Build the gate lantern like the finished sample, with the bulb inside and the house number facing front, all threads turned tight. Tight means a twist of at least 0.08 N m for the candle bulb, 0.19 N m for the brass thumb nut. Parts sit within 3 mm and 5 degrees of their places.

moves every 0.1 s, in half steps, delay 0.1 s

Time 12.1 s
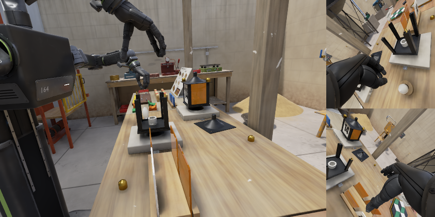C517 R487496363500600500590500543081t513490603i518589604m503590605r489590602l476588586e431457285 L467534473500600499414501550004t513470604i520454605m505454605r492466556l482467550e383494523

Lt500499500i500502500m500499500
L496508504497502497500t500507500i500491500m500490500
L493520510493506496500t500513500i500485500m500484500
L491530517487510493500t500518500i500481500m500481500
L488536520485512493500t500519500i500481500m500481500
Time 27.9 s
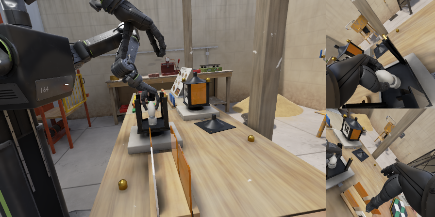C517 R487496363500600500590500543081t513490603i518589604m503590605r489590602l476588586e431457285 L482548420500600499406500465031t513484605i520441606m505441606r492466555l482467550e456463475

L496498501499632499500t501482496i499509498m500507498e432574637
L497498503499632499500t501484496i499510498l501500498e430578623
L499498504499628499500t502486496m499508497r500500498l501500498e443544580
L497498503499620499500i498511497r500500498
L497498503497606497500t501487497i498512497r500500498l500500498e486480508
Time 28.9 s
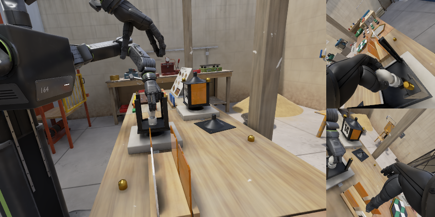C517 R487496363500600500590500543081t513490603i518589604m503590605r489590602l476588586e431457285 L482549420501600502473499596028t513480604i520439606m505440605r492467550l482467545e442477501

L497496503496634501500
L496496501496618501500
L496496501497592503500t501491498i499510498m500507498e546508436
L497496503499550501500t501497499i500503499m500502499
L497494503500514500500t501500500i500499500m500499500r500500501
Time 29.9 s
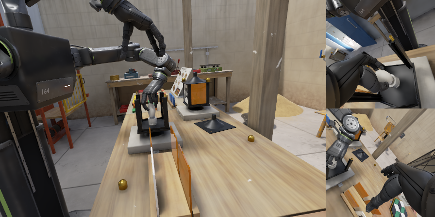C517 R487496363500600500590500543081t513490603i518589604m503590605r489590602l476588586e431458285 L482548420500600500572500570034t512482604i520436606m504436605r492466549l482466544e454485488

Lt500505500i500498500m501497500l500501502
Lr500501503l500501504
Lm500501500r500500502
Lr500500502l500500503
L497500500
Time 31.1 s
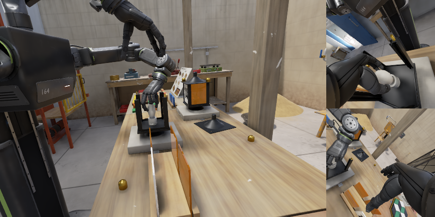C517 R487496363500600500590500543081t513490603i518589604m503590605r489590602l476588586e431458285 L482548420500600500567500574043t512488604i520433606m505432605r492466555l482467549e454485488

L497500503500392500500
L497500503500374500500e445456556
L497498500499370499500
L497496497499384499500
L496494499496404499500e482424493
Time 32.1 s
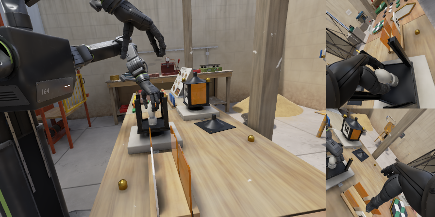C517 R487496363500600500590500543081t513490603i518589604m503590605r489590602l476588586e431458285 L481549420498600502424497564043t512488604i520433606m505432605r492466555l482467549e441475501

L503494497499364496500t500495500i500505500m500505500e566500425
L501498496500364497500e577468390
L500498497501376499500t500495500i500505500m500505500e568426365
L500498500504394499500t500496500i500506500m500505500e548408365
L499496501504440499500t500496500i500506500m500505500e522420401
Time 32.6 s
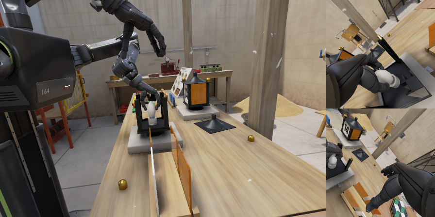C517 R487496363500600500590500543081t513490603i518589604m503590605r489590602l476588586e431458286 L482549420499600498402499478034t512484604i520437606m505437605r492466555l482467549e454473485

L499496504504498499500t500499500i500506500m500505500
L499498504501556499500t501497499i499503499m500502499e478478526
L496498504500598500500t501491498i499505498m500504498r500500499l501500499e460508586
L494498503500622500500t501484497i499507498m500506498r500500497l501500498e445548625
L494498503500632500500t500484496i499508498m500506498e432580640
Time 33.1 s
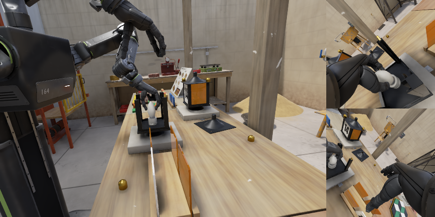C517 R487496363500600500590500543081t513490603i518589604m503590605r489590602l476588586e431458285 L482549420499600500400499492029t514482604i520441605m505440605r492466554l482467549e453463479

L499498504499632499500t500485497i499510498m500508498l501500498e431574616
L499498504499628499500m500509497r499500498l500500498e445542575
L497498503499620499500r499500498
L500498503497606497500t500487497i498511497r500500498l500500498e487492510
L503496503497596497500e497528511
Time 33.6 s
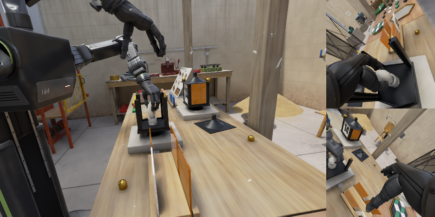C517 R487496363500600500590500543081t513490603i518589604m503590605r489590602l476588586e431458285 L482549420498600502438498578028t512479604i521440606m505438605r491466551l482467546e442474500

L503496503496594499500m500510497r500499498l500499498e507568510
L500496503497608500500
L499496501496624501500
L499496501496634501500r500499498l500499499
L499496501496630501500e558536436
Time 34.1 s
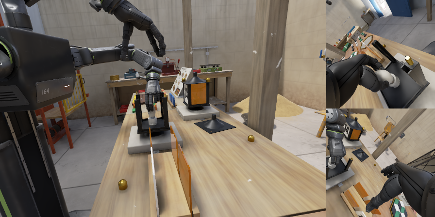C517 R487496363500600500590500543081t513490603i518589604m503590605r489590602l476588586e431458285 L482549420500600502515498599028t513480604i520440605m505439605r492465549l482466544e444484500

L497496500496612501500e556512429
L497496500497578500500t500491498i499507499m500507498e541492444
L497494500499520501500t500498500i500501500m500501500r500500501
L497496503500462500500t501500500i500499500m500499500e484486521
L497496503500412500500t500501500i500498500m500498500
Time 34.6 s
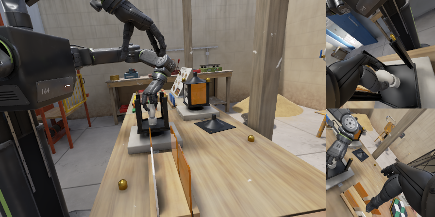C517 R487496363500600500590500543081t513490603i518589604m503590605r489590602l476588586e431458285 L482549420500600500567500574030t512482605i520440606m505439606r492465548l482465543e453487489

L497498503500382500500t501501500i500497500m500498500e445472564
L499498501500368500500t500502500i500497500m500498500
L500498500499370499500t500506500i500494500m500495500r500500501l500501502e454432536
L499496499497384500500t500506500i499495500m500495500l501502503
L494496497496402499500i499496499m500496499r500503503l500501504e482444501
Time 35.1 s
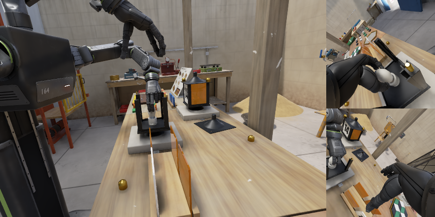C517 R487496363500600500590500543081t513490603i518589604m503590605r489590602l476588586e431458285 L483549421500600502483498599039t513485605i521434606m506433606r492465549l482466544e443479500

L493496496497410500500i499500500m500500499r500501505e487500512
L494498497499398501500i500501500m500502500l500500502e495548518
L500498500499382499500
L506496500499370496500r500500502l500500501
L504494499499366496500t500497500i500503500m500503500l500500502e559508437
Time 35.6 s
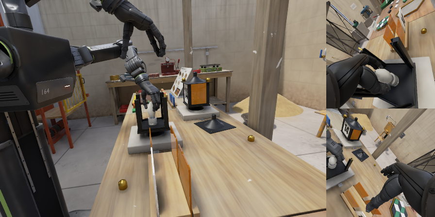C517 R487496363500600500590500543081t513490603i518589604m503590605r489590602l476588586e431458285 L481549420498600501423497564043t513488605i520432605m506433605r492466554l482467548e441479502

L501496496499364496500t500495500i500505500m500505500e575464402
L500496497500368497500i500505500m500505500r500500501e575422370
L500496500503384497500t500495500i500505500m500505500e559404360
L500496503504406499500t500496500i500506500m500505500e536410373
L500496503504442499500t500496500i500505500m500506500
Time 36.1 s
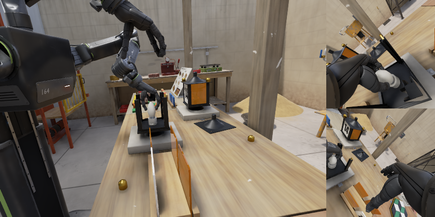C517 R487496363500600500590500543081t513490603i518589604m503590605r489590602l476588586e431458286 L482548420499600498404499470033t513483605i520438605m505438606r492466555l482467550e455471482

L499498504503472500500t500500499i500501500m500501500
L497498503t501493498i499503499m500503498r500500499
Lt501487497i499506498m499506497r500500497l501500498
Lt501482496i499508498m499508497
L499500501500504500500e497490494
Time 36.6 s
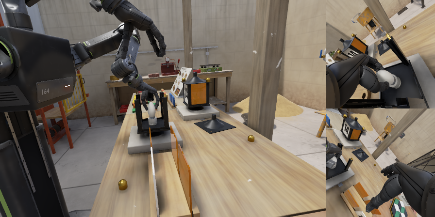C517 R487496363500600500590500543081t513490603i518589604m503590605r489590602l476588586e431458285 L482548420500600499415500447028t513482604i520441605m505441605r492466554l482467549e457464471

L499500501500526500500i499508498r500500498l501500498e489470497
L499500501500554500500r500500498
L499500501500590500500r500500498l500500498e468494567
L497500500500614500500r500500498l500500498e455538618
L496500501499628499500e441574646
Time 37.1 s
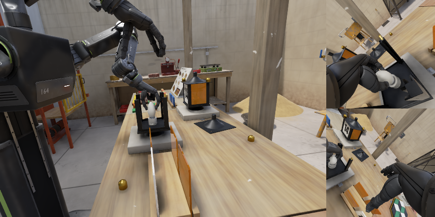C517 R487496363500600500590500543081t513490603i518589604m503590605r489590602l476588586e431458285 L482548420499600500402499482027t513481604i520441605m504442605r492466551l483467546e454460475

L497500503499632499500i499508498m501507498r500500498l500500498e434588636
L496500504499628499500e439566601
L494500503499624499500
L496500501497612500500i498510498r499499499l500499499e481482512
L500500500496596499500t501487497i498511498m500510498e496498504
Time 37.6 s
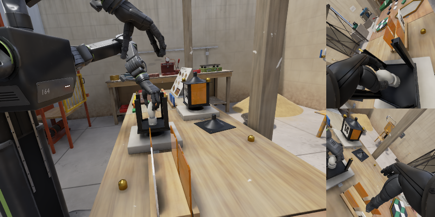C517 R487496363500600500590500543081t513490603i518589604m503590605r489590602l476588586e431458285 L482548420499600501425498566027t512479604i520439605m505440605r492466549l482467544e442472500

L501500501496586499500e504546510
L499500501499592499500e511584512
L497500503499610501500t502486496r500499499l500499499
L497500503499626501500
L496500501497634503500e556552446
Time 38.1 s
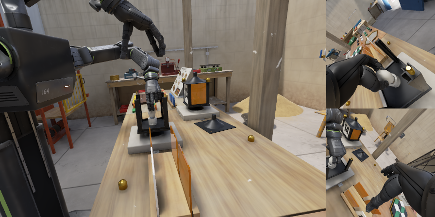C517 R487496363500600500590500543081t513490603i518589604m503590605r489590602l476588586e431458285 L483548420501600502501498600027t513479604i520440606m505440606r491465548l482465543e443481501

L496500501497626503500e559526432
L496498501499606504500e557504426
L496498501t501493499i499506499m500505499
L496498501500502503500t501500500i500499500m500500501
L494498503500444500500t501501500m500499500e477486531
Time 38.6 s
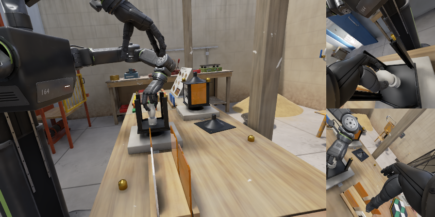C517 R487496363500600500590500543081t513490603i518589604m503590605r489590602l476588586e431458285 L483548420500600500569500572027t512479604i520440606m505440606r491465547l482465542e453487489

L496500504500400500500t501501500i500498500m500498500
L497500503500376500500t501501500i500497500m500498499
L499500501500366500500t500502500i500497500m500498500e447452551
L499498499499374501500t500507500i500494500m500495499r500500502l500501503
L497496497497392500500i500495499r500501503
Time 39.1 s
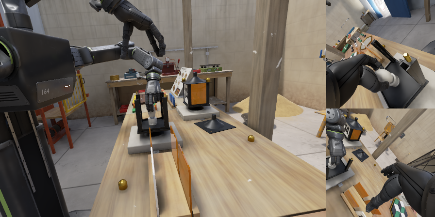C517 R487496363500600500590500543081t513490603i518589604m503590605r489590602l476588586e431458285 L482549421500600502507498600034t513482604i520436606m505435606r491465547l482465542e445481499

L494496497497406500500r500502504l500502505e486450500
L492496497497410500500i499500500m501500500r500501505l500501502e490510510
L494496497497396500500i500501500e497552517
L503496500499380499500m500501500l501500501
L506494500499370496500i500501500r500500502
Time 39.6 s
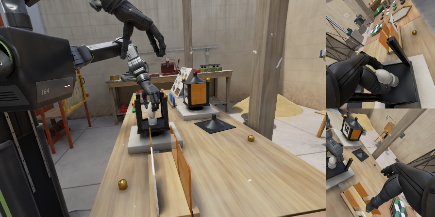C517 R487496363500600500590500543081t513490603i518589604m503590605r489590602l476588586e431458285 L481549420498600501434498575043t513488604i520432605m506432605r492466553l481467547e441476502

L504494499499366496500t500496500i500504500m500504500r500500502l501500503e564500428
L501496496500364497500t499495500i500505500m500505500e577460392
L500498497501370499500i500505500m500505500e573422366
L499498499503388497500t500496500i500504500m500505500e555408361
L499496501503422497500t500496500i500505500m500505500e529416386
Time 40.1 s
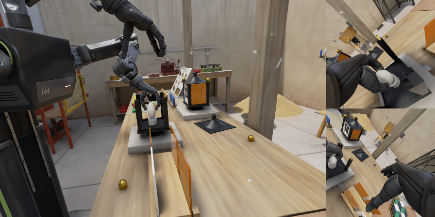C517 R487496363500600500590500543081t513490603i518589604m503590605r489590602l476588586e431458286 L482549420499600498403498475034t512484604i520437605m505438605r492466556l482467550e453474486

L499496504504480499500m500501500
L499496504503538500500t500496500i500502500e484470510
L497498503501588501500m500503499e466498566
L497500503500616500500t501491498i499504499m500506498r500500498l500500499e451538614
L497500503500630500500t501486496i499507498m500508497l500500498e438576635
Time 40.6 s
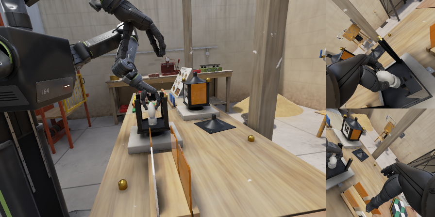C517 R487496363500600500590500543081t513490603i518589604m503590605r489590602l476588586e431458285 L482548420499600500401499486029t513481605i520440605m505440605r492466556l482467550e454463478

L499500504499634499500t500485496i499508498m500508497r500500497e431580625
L497500506499630499500i499509498m500510497l501500498e439556589
L497500503497622497500r500500498l501500498
L500500503497610497500r500500498e483492514
L503498503497598497500r500500498l500500498e496516510
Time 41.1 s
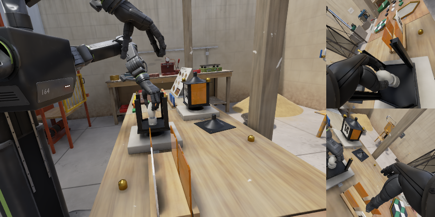C517 R487496363500600500590500543081t513490603i518589604m503590605r489590602l476588586e431458285 L482548420499600501434498575026t513478604i520440605m506440605r492466552l483467547e442474500

L503498503496592499500e506556509
L500500503497604500500r500500498l500500498
L500500503497620500500
L499498501496632501500
L499498501496634501500t499487496r500499498l500499499
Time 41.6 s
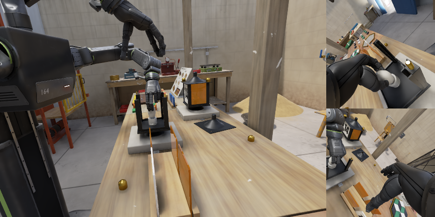C517 R487496363500600500590500543081t513490603i518589604m503590605r489590602l476588586e431458285 L482548420501600502509498600026t514479604i520440605m506440605r492466549l482467544e443483501

L497498500497618503500e556522432
L497498500499596501500t499489497i499507499m499508498e548496434
Lt500496499i500502499m500503499r500500501
L497498500500518500500t501500500i500499500m500499500l500501501
L499498501500498500500t501501500i500498500m501498500r500501501
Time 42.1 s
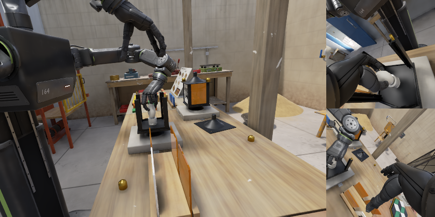C517 R487496363500600500590500543081t513490603i518589604m503590605r489590602l476588586e431458286 L482548420500600500573500569027t513480604i520441605m505440605r492466548l482466544e454487488

Lt501501500i500497500m500498500
Lt501502500i500497500m500498500
L497498500t500505500i500495500m500495500r500500501
Lt500507500m500495500r500500503l501501502
Lt499506500i500496500
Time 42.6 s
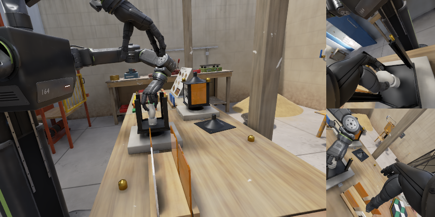C517 R487496363500600500590500543081t513490603i518589604m503590605r489590602l476588586e431458285 L482548420500600500571500570036t513483604i520436605m506435605r492467550l482467544e454487488

Ll500500504
L497500500500498500500r500500502e500496500
L497500500500482500500e493492510
L497500500500460500500r500500502l500500502
L499498501500424500500
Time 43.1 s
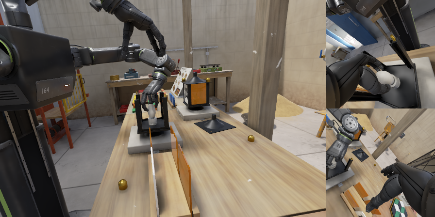C517 R487496363500600500590500543081t513490603i518589604m503590605r489590602l476588586e431458285 L482548420500600500569500572043t513488604i520433605m506433605r492467553l482467549e454486489

L499498501500394500500e451478559
L499498501500376500500r500500501
L499498501500370500500e451438542
L497496500499380499500
L494496497496398499500e477436505
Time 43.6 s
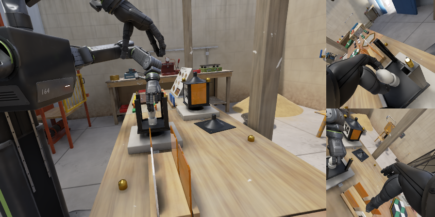C517 R487496363500600500590500543081t513490603i518589604m503590605r489590602l476588586e431458285 L483549421500600502498498600043t513488604i520433605m505433605r492467555l482467550e444480500

L493498496497410500500e487480507
L493498496499402501500e494538517
L500498500500386500500e507558510
L504496501499372496500
L506494500497366494500e552520450
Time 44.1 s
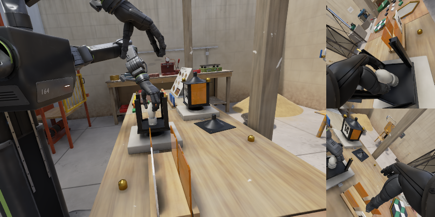C517 R487496363500600500590500543081t513490603i518589604m503590605r489590602l476588586e431458285 L481549420497600501421497561043t513488604i520433605m505432605r492467555l482467550e441478502

L501494496499364496500e572478411
L501496496500366497500e579436374
L500498497503380497500e566410358
L501496501504398499500e543408366
L499496504504432499500e522432401
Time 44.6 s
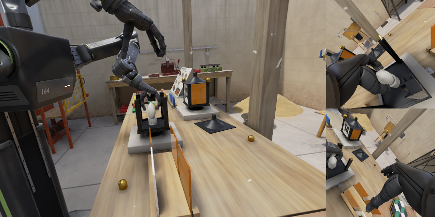C517 R487496363500600500590500543081t513490603i518589604m503590605r489590602l476588586e431458286 L482549419499600498403499475043t513488604i520433605m505432605r492467555l482467550e454472483

L499496504503464500500
hold
hold
hold
L499508501t500499500i500501500m500501500e502498490
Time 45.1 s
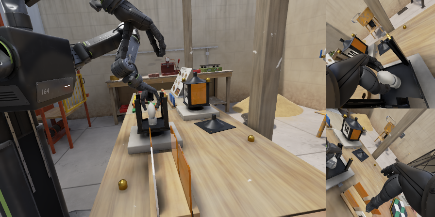C517 R487496363500600500590500543081t513490603i518589604m503590605r489590602l476588586e431458285 L482548420500600499415500447043t513488604i520433605m505432605r492467555l482467550e457464471

L499516501t500498500e505498485
L499514501t500491499i500504500m500504499r500499499l500500499
Lt500496500i500504500m500505500r500500501l501500500
Lt500496500i500505500m500505500
Lt500502500i500504500m500504500l500500501
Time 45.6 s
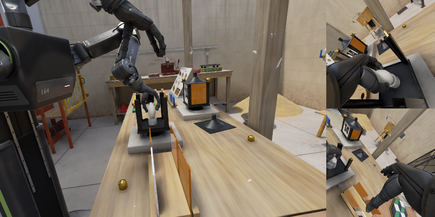C517 R487496363500600500590500543081t513490603i518589604m503590605r489590602l476588586e431458285 L482550420500600500415500447035t513484604i520436605m505437605r492466555l482467550e458463469

Lt500502500i500504500m500505500
Li500504500m500505500
Li500504500m500505500
Lt500499500i500499500m500501500
Lt501491499i500503499m500503498r500499499l500500499
Lt501484497i499506498m500506497r500500497l501500498
Lt501481496i499509498m499509497
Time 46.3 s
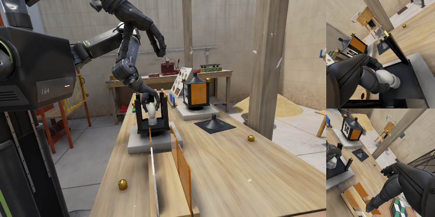C517 R487496363500600500590500543081t513490603i518589604m503590605r489590602l476588586e431458285 L482550420500600500415500447031t513484604i520441605m505442605r492467556l482467550e458463469

L499498501500504500500l501500498
L499498501500528500500t502482496i499510498m499510497r500500498l501500498e490484507
L499498501500554500500r500500498
L499498501500572500500r500500498l500500498
L497500500499578499500r500500498l500500498e472516574
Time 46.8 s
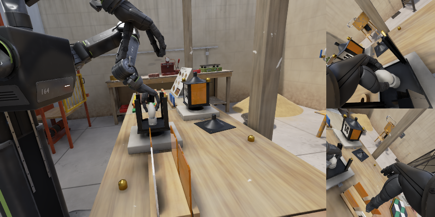C517 R487496363500600500590500543081t513490603i518589604m503590605r489590602l476588586e431458285 L482550420499600500408499460028t513483604i520442605m505443605r492467552l483467547e456461471

L497500500499580499500e469542594
L497498500499580499500t501482496r500500498l500500498e463562603
L497498503500578500500e459566598
L497498503499578499500e455564585
L497498503499578499500r499499499l500499499e456556570
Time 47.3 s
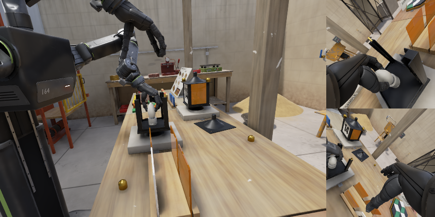C517 R487496363500600500590500543081t513490603i518589604m503590605r489590602l476588586e431458285 L483551420499600500402499521027t513482604i520441605m504443605r492467549l482467544e449469490

L496498501499580499500e461538554
L496500501500580500500e472526535
L497500503500580500500e480520525
L497500503499580501500t499484496i498512497r500499499l500499499e488520517
L497498503497580500500
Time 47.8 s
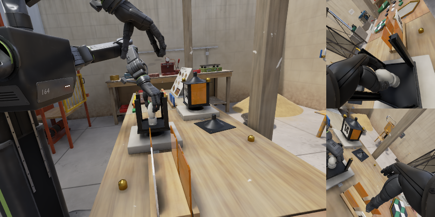C517 R487496363500600500590500543081t513490603i518589604m503590605r489590602l476588586e431458285 L483551420500600501432499574027t513481604i520440605m504442605r491466548l482466544e441477502

L497500503497578500500
L497498503497578500500
L496498501499580501500
L496498501499582501500
L494498503499582501500t497485496i500514497m501511496r500499499
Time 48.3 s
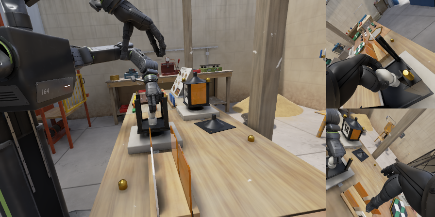C517 R487496363500600500590500543081t513490603i518589604m503590605r489590602l476588586e431458285 L483551420501600500481500598027t514480604i519439606m504442605r492465548l482465543e442483502

L494498503499582501500
L496498501500488500500t494486495i500516496e497496503
hold
hold
Lt502486497m500508497
